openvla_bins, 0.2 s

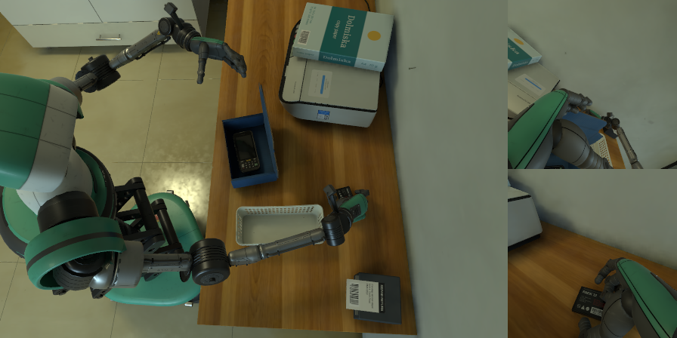R 289 80 1095, -8 -21 97, 97 -25 3, 38, tips 15 10 114, 15 83 115, 7 43 74, -10 40 66, -22 39 60. L -88 -254 934, 23 94 -25, -97 24 -1, 96, tips 15 12 123, 21 -106 124, 4 -106 125, -13 -107 122, -28 -104 102. Base. Camera 1078, -8 -39 -92

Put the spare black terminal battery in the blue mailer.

128 130 134 128 128 128 101 128 128 128 128 128 128 128 128 128 128 128 128 128 128 128 128 128 128 128 128 128 255 128 128 128 128 128 128 128 128 128 128 128 128 128 128 128 128 128 128
